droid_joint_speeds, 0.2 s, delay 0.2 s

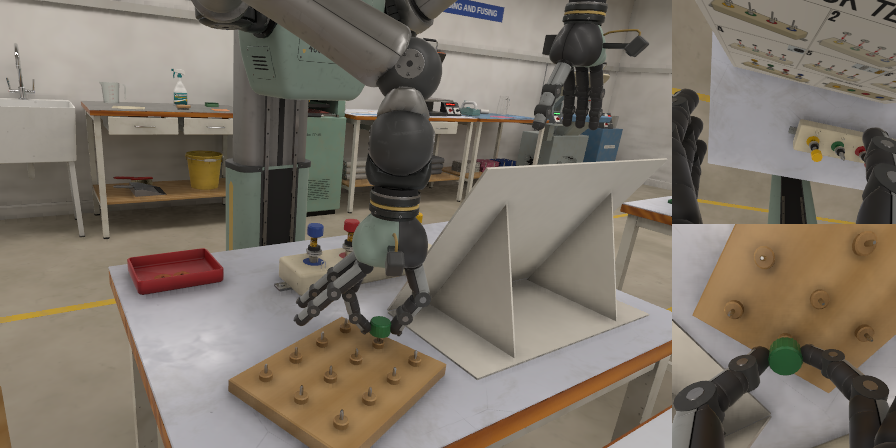R joints 95 32 -125 72 -60 14 -99, 620 -298 55, 0 1 -100, -64 -77 -1, 22, tips 0 -20 146, 23 104 128, 0 20 147, -23 104 128. L joints 123 8 -126 74 -70 40 -119, 621 94 312, 0 0 -100, 0 -100 0, 126, tips 0 76 145, 23 -74 147, 0 -74 147, -23 -74 147. Torso joints 788. Base. Camera 982 -713 357, -71 63 -30, 65 76 7

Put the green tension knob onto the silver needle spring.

[0.30, 0.21, 0.10, 0.33, -0.27, -0.01, -0.69, 0.94, 0.000, 0.000, 0.000, 0.000, 0.000, 0.000, 0.000, 0.000, 0.000, 0.000, 0.000, 0.000, 0.01, -0.01, 0.00, -0.02, -0.01, 0.02, -0.01, 0.00, 0.000, 0.000, 0.000, 0.000, 0.000, 0.000, 0.000, 0.000, 0.000, 0.000, 0.000, 0.000, -0.006, 0.000, 0.000, 0.00]
